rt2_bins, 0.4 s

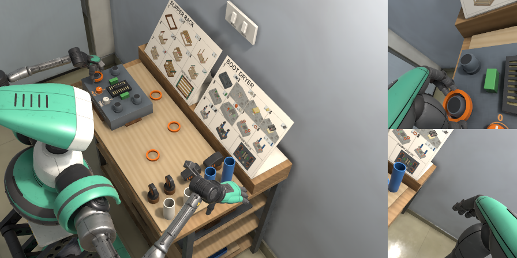R 431 -412 1105, 0 0 -100, 100 0 0, 96, tips 15 -12 123, 21 106 124, 4 106 125, -13 107 122, -28 104 102. L 413 539 875, 1 -1 -100, -77 -64 -1, 50, tips 15 -13 124, 24 -78 125, 6 -78 125, -10 -42 56, -22 -42 51. Base. Camera -104 -943 2378, 38 51 -77, 84 -54 5

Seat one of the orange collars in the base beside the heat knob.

0 128 128 128 128 128 128 0 128 128 128 128 128 128 128 128 128 128 128 128 128 128 128 128 128 114 128 128 128 161 127 128 128 128 128 128 129 128 128 128 128 128 128 128 128 128 128 128
